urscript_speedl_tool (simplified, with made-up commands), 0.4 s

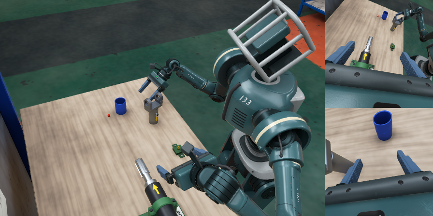R -68 948 1190, -66 63 -42, -53 1 85, 83. L 60 663 538, -38 52 76, 87 -7 49, 110. Base. Camera 1021, 1 66 75, 100 -2 0

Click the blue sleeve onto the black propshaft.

right: speedl(in_tool([0.027, 0.014, 0.027, 0.00, 0.00, 0.00]), a=5)
right: rq_move(63)
left: speedl(in_tool([0.000, 0.000, 0.000, 0.00, 0.00, 0.00]), a=5)
left: rq_move(0)
set_base([0.000, 0.000, 0.000])
